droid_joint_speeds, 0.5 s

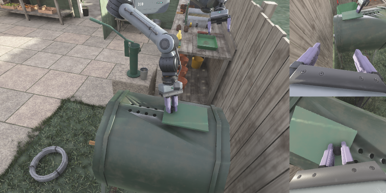R joints 91 12 -118 49 -51 1 -45, 738 -181 1087, 41 -2 -91, -5 -100 0, 23. L joints -20 59 36 142 -61 -10 -115, 428 289 1275, 72 -45 -52, -66 -68 -32, 94. Torso joints 600. Base. Camera 1162 -522 1641, -66 32 -68, 40 92 4

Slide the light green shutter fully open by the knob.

[0.03, 0.06, 0.03, 0.08, -0.04, -0.03, 0.05, 0.38, 0.00, 0.00, -0.01, 0.01, 0.00, -0.01, 0.00, 0.00, 0.000, 0.000, 0.000, 0.002]
